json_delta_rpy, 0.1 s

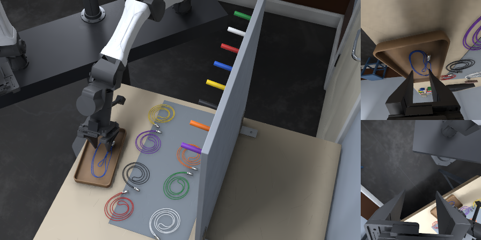R 270 -382 218, -5 1 -100, -6 100 1, 75. L 465 -162 30, 44 -39 -81, 68 73 2, 38. Camera 1230 -278 1262, -50 25 -83, 44 90 0

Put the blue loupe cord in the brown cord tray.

{"left": {"position": {"x": -1.0, "y": 1.3, "z": 1.5}, "rotation": {"roll": 0.3, "pitch": 0.3, "yaw": 0.0}}}
